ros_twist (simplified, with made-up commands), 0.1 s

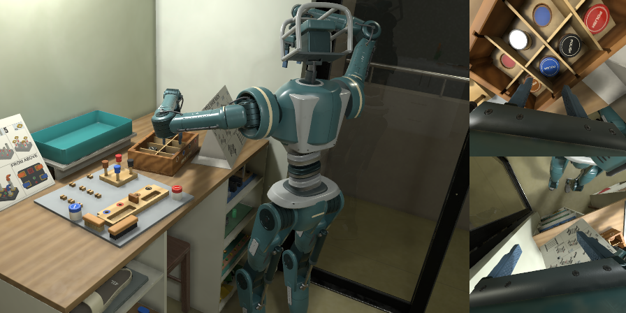R 330 -172 472, 0 1 -100, -34 94 1, 110. L 504 312 114, 0 0 -100, -31 -95 0, 59. Base. Camera -1042 1043 869, 74 -51 -43, -54 -84 7

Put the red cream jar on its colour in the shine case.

right_twist: {linear: {x: 0.000, y: 0.000, z: 0.000}, angular: {x: 0.00, y: 0.00, z: 0.00}}
right_gripper: {position: 0.110}
left_twist: {linear: {x: -0.210, y: 0.087, z: 0.041}, angular: {x: 0.01, y: -0.04, z: 0.20}}
left_gripper: {position: 0.059}
cmd_vel: {linear: {x: 0.000, y: 0.000}, angular: {z: 0.00}}
